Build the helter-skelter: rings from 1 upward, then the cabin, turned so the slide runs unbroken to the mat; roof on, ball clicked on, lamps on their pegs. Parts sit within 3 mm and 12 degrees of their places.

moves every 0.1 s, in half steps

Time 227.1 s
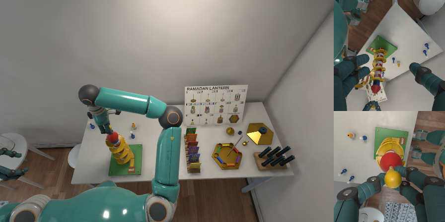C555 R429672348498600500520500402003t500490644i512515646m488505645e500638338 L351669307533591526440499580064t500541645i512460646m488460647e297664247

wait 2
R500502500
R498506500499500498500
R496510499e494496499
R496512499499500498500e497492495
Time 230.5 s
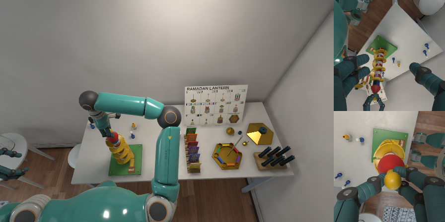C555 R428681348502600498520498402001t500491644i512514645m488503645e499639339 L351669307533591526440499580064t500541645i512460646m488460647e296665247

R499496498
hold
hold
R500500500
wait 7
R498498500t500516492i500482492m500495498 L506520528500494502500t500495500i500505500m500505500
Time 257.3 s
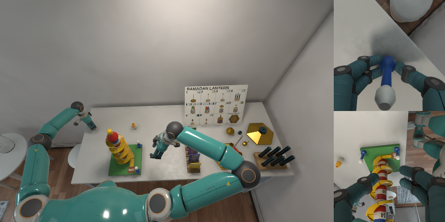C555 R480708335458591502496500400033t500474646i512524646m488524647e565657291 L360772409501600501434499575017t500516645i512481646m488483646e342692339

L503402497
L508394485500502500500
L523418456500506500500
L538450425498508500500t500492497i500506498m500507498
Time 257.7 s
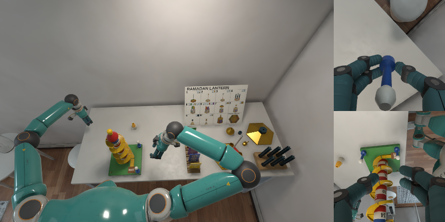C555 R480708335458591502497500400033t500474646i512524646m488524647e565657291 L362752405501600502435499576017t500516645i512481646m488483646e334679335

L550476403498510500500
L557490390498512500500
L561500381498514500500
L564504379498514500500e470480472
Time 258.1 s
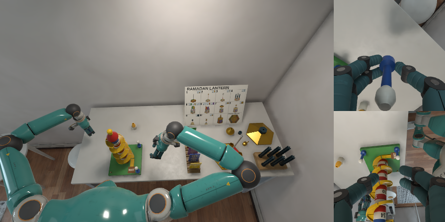C555 R480708335457590502497500400033t500474646i512524646m488524647e565657291 L373748382501600502442499581017t500516645i512481646m488483646e323674327

L564504379499514498500e482482481
L564504379498514500500
L564504379498514500500
L563502381498512500500
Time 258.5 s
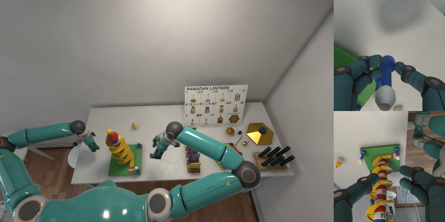C555 R480708335458591502497500400033t500474646i512524646m488524647e565657291 L387749356501600502451499587017t500516645i512481646m488483646e320671325

L563504381499512498500
L565504382499514498500e531500526
L567518393498514500500e552510541
L570540414498512500500
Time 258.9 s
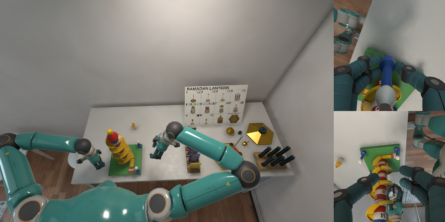C555 R480708335458591502496500400033t500474646i512524646m488524647e565658291 L400750331502600502459499591017t500516645i512481646m488483646e327672330

L562556449498508500500
L544560486
L523542508498502500500
L509518506
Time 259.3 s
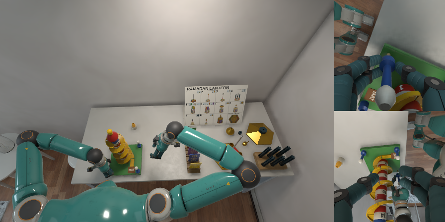C555 R480708336458591502496500400033t500474646i512524646m488524647e565657291 L410761325502600500463501593017t500516645i512481646m488483646e338681338

L501504502
hold
hold
L498502500
L496506499
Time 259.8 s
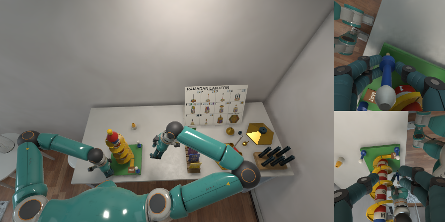C555 R480708335458591502496501400033t500474646i512524646m488524647e565657291 L410762325503600500463501593017t500516645i512481646m488483646e338682338

L496510499500500498500
L496512499
L498512500
L498512500
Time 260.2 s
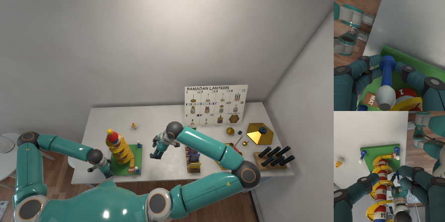C555 R480708335458591502496500400033t500474646i512524646m488524647e565657291 L410764325504600500463501593017t500516645i512481646m488483646e337684337

L498512500
L498512500
L500512500
L500512500
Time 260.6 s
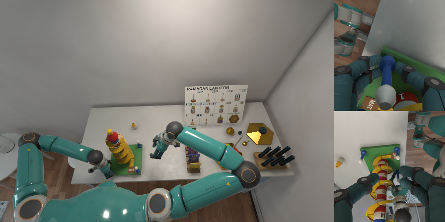C555 R480708335458591502496500400033t500474646i512524646m488524647e565657291 L409766325504600500463501593017t500516645i512481646m488483646e337685337

L500512500
L500510500
L500508500
Le502496500
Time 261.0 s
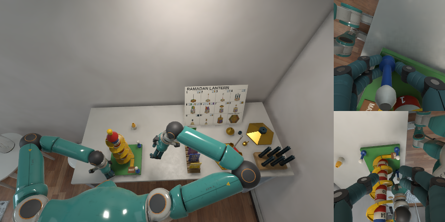C555 R480708335458591502496501400033t500474646i512524646m488524647e565657291 L410768325504600500463501593017t500516645i512481646m488484646e337687337

hold
L500500500
hold
hold
hold
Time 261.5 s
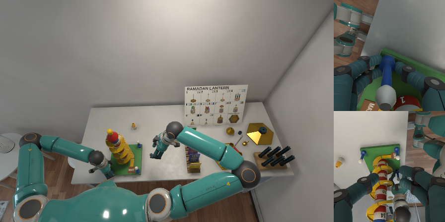C555 R480708335458591502496500400033t500474646i512524646m488524647e565657291 L410768325504600500463501593017t500516645i512481646m488484646e337686337

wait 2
L500502500t500495498i500504499m500504499
Lt500499500i500501500m500501500
Lt500501500i500499500m500499500
Lt500503500i500497500m500497500
L500500500t500504500i500496500m500496500
L500494500t500507500i500494500m500494500
L498474500t500507500i500496500
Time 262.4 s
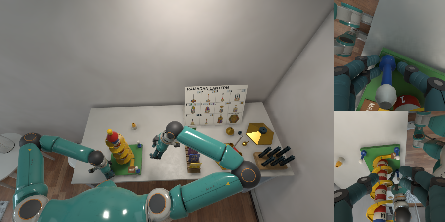C555 R480708335458591502496500400033t500474646i512524646m488524647e565657291 L410767325504600500463501593028t500522646i512476646m488479647e337686337

L499452498t500504500i500499500
L499434498
L497424497
L497412497
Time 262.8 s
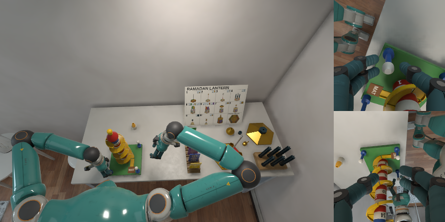C555 R480708335458591502496501400033t500474646i512524646m488524647e565657291 L409753324504600501463501593032t500525646i512476646m488476647e335677336

L495404495
L490396489
L483392484e479422468
L477394476
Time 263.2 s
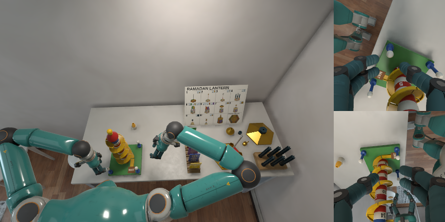C555 R480708335458591502497500400033t500474646i512524646m488524647e565657291 L406730322503600501463500593032t500525646i512476646m488476647e331662331

L472402471
L474422473
L480444481
L490472489
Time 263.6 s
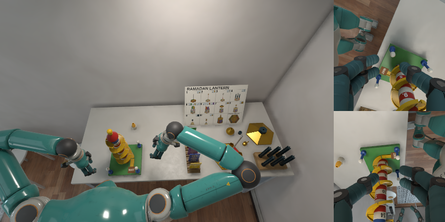C555 R480708335458591502496500400033t500474646i512524646m488524647e565657291 L401715317503600501463500593032t500525646i512476646m488476647e325652322

hold
hold
hold
hold
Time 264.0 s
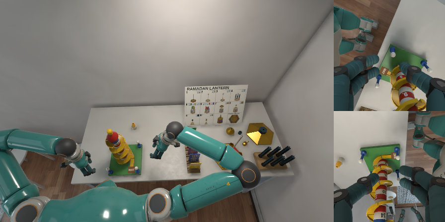C555 R480708335458591502496500400033t500474646i512524646m488524647e565657291 L400715317503600501463500593032t500525646i512476646m488476647e324652322

hold
hold
hold
hold
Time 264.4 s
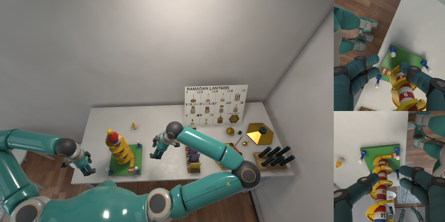C555 R480708335458591502496501400033t500474646i512524646m488524647e565657291 L400715317503600501463500593032t500525646i512476646m488476647e324652322

hold
hold
hold
hold
